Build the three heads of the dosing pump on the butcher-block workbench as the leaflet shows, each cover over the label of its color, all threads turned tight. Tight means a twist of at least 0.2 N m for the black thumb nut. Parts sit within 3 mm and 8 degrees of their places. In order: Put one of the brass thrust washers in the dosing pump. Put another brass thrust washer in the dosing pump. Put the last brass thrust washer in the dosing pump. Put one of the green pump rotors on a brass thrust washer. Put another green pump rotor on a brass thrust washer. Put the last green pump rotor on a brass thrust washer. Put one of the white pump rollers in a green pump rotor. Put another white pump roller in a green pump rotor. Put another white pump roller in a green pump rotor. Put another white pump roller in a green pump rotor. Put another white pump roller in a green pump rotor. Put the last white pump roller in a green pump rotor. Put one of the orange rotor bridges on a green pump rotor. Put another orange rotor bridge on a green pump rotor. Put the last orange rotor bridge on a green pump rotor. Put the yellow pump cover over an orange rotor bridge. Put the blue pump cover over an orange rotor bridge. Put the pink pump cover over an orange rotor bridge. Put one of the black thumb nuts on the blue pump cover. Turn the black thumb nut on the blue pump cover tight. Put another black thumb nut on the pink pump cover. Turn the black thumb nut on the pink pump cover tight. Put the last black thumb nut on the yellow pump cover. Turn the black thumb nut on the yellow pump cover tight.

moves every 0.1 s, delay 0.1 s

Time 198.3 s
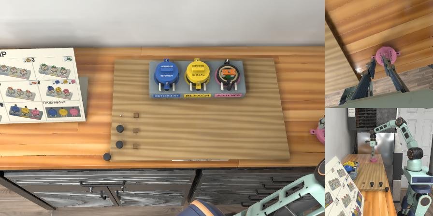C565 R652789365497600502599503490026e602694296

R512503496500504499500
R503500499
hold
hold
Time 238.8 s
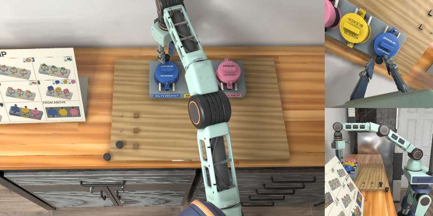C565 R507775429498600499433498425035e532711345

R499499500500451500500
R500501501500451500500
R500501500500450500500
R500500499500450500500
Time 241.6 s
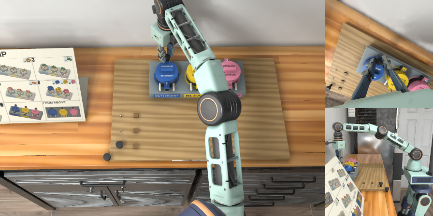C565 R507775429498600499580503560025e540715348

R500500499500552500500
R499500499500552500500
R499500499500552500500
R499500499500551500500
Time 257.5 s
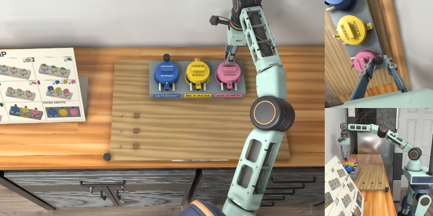C565 R566775429497600499494501600035e575714343

R500500500500447500500
R500500500500448500500
R499500500500451500500
R499500500500469500500
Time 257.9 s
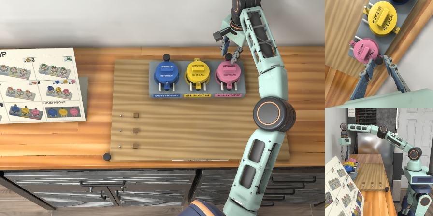C565 R566775429497600499424499564035e577716344

hold
hold
hold
R500500500500500500481
hold
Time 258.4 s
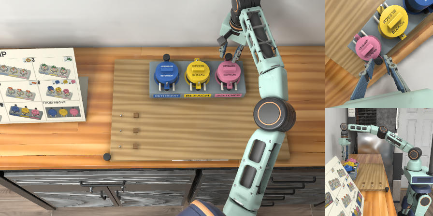C565 R565775429497600499413498550035e577716344

hold
R500500500500504500500
R500500500500523500500
R500500500500543500500e499499500
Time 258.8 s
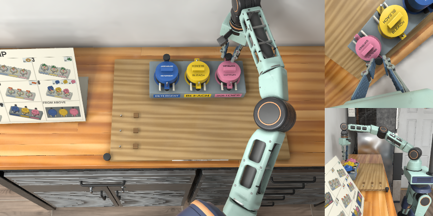C565 R566775429497600499414498552026e577716344

R500500500500552500500
R501500500500553500500
R501500500500553500500
R501500500500553500500
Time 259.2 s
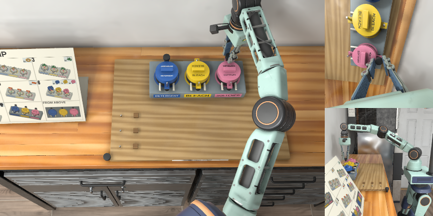C565 R565775429497600499470500595025e576715343

R501501499500553500500
R501501499500553499500e497497499
R501501499499552499500
R501501499499553500500
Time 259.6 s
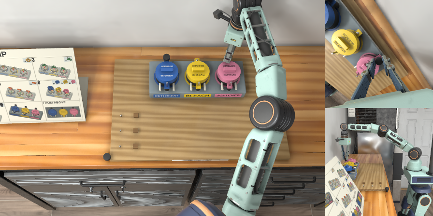C565 R565775429497600499548502588025e574713343

R501501499500554500500
R501501498499553500500
R501501498499553500500
R501501498499553500500e497498500
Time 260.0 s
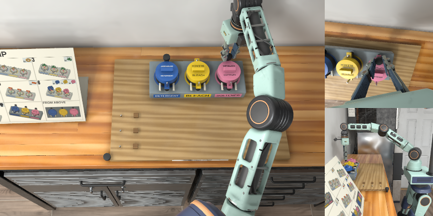C565 R565775429496600500597504526025e572711342

R501501498499553500500
R501500498499554500500
R501500498499554500500
R501500498499552500500
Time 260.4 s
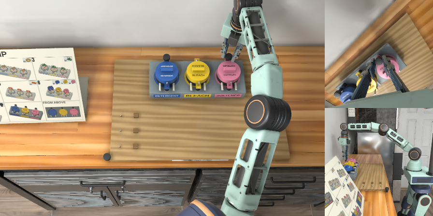C565 R565775429497600500585503447025e569709341

R501500498499552500500e496498501
R501500498499554500500
R502500498499553500500
R502500498498552499500
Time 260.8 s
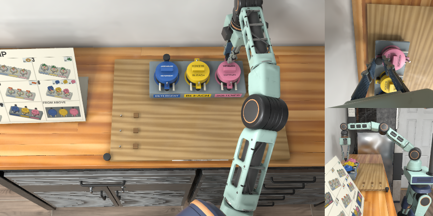C565 R565775429496600500520501402025e567707341

R502500498498554499500
R502500498499553499500
R502500498499553499500e496499501
R502500498498553499500
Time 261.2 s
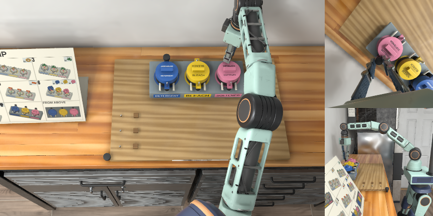C565 R565775429497600500444498417025e563706341

R502500498499553500500
R503500498499549500500
R503500498499531500500
R503500498499511500500
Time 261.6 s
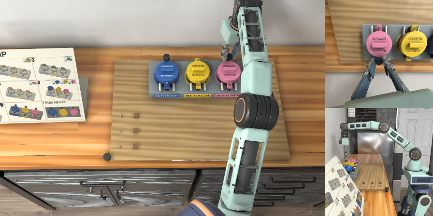C565 R565775429497600500402497481025e561705341

hold
R503500498499500500500
R503500498499500500510
hold
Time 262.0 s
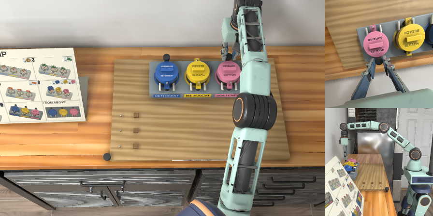C565 R565775429497600500400497491025e560705341

hold
hold
R499500501500498500500
R498499502500493499500
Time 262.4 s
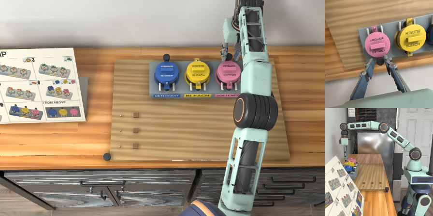C565 R566775429497600499400497491035e561706341

R498499502501485499500
R498500501501470500500
R499500500500456500500
R499500501500450500500
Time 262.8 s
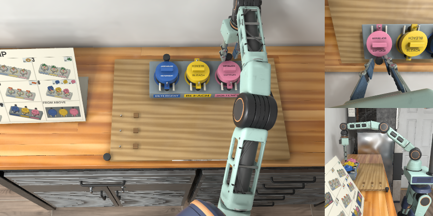C565 R565775430498600500406498466035e561706341

R499501501500447500500
R500500500500448500500
R500500500500449500500e509503500
R500500500500449500500
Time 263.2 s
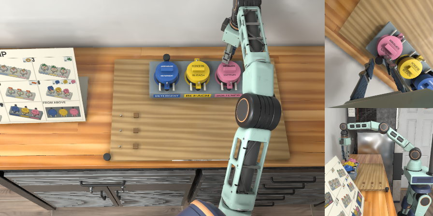C565 R565775430497600500457499410035e563706341

R500500500500449500500
R500500500500448500500
R500500500500448499500
R500500500500448500500
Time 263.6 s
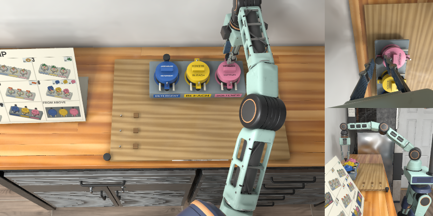C565 R565775430497600500534501406035e566708341

R499500500500448500500e508505502
R500500501500449500500
R500500500500449500500
R500500500500448499500
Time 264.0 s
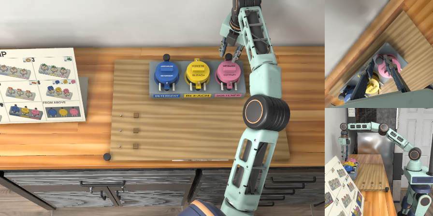C565 R565775430497600500590503457035e569709342

R500500500500448499500
R499500501499449500500
R499500501499448500500e506508503
R499501500500448500500
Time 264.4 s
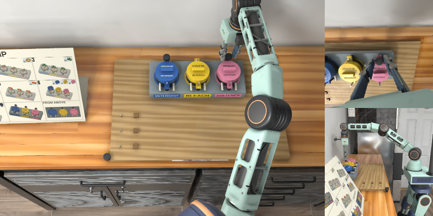C565 R565775430497600500594503534035e571711342

R501500500500448500500
R500500500500448499500
R499500500500448499500
R500500500500448500500
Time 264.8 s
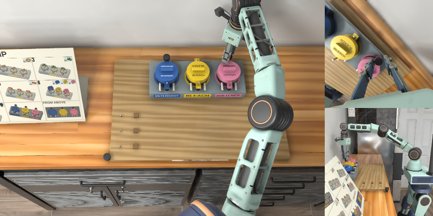C565 R565775430497600500542501591035e573713343

R500500500499448500500e505508502
R500500500500448499500
R499500501500449500500
R499499500500448500500
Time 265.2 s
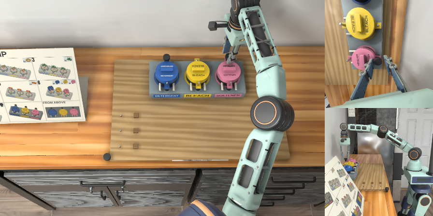C565 R565775430498600500465500594035e575715343

R500500500500451499500
R500500500500471499500
R500500500500490500500
hold
